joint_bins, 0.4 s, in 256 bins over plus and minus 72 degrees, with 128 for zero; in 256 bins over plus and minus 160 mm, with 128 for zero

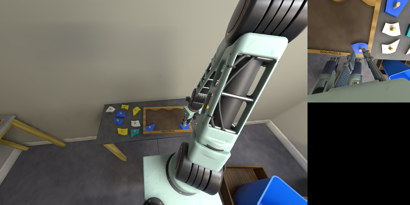R joints 27 27 2 138 -4 15 -39, 317 -132 81, 0 0 -100, 31 -95 0, 28. Torso joints 397. Base. Camera -5 127 741, 62 -6 -78, -10 -99 0

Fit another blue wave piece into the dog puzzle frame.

102 121 127 128 131 135 150 51 128 128 128 128
